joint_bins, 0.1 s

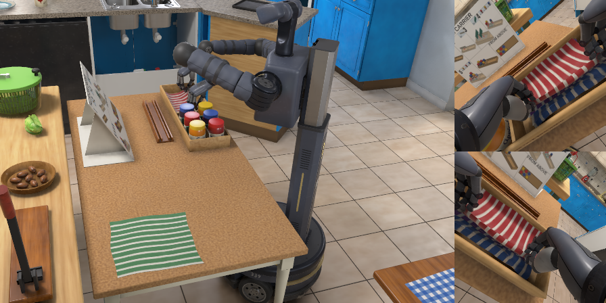R joints 70 53 -70 104 80 -58 4, 550 -167 51, -4 5 -100, 71 70 1, 0, tips 15 43 122, 21 55 125, 4 54 124, -12 51 122, -27 52 109. L joints 108 1 -113 112 74 -91 147, 435 -27 50, 4 -5 -100, -83 -56 -1, 0, tips 16 -46 121, 21 -58 125, 4 -57 124, -12 -54 121, -27 -57 109. Torso joints 586. Base. Camera -354 1826 1035, 27 -81 -52, -94 -35 5

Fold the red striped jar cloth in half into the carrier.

127 130 128 129 128 128 128 0 128 128 128 128 128 128 128 128 128 128 128 128 128 128 128 127 127 128 128 128 127 129 0 128 128 128 128 128 128 128 128 128 128 128 128 128 128 128 128 128 128 128
